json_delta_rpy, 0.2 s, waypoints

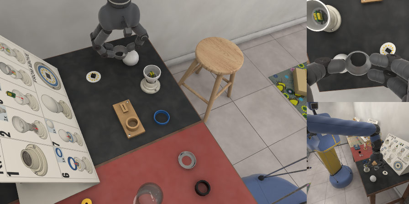R 897 -79 104, 1 0 -100, 77 64 1, 38, tips 0 -32 159, 15 29 160, -15 29 160. Camera 639 401 664, 14 -53 -84, -92 -38 9

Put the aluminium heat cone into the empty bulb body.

{"arm": {"position": {"x": -46.5, "y": 2.2, "z": 8.7}, "rotation": {"roll": 0.1, "pitch": 0.8, "yaw": 0.0}, "grip": 0.15, "thumb": {"thumb_x": 0.0, "thumb_y": 3.0, "thumb_z": -1.1}, "index": {"index_x": 0.0, "index_y": -2.6, "index_z": -1.0}, "middle": {"middle_x": 0.0, "middle_y": -1.7, "middle_z": -0.7}}}
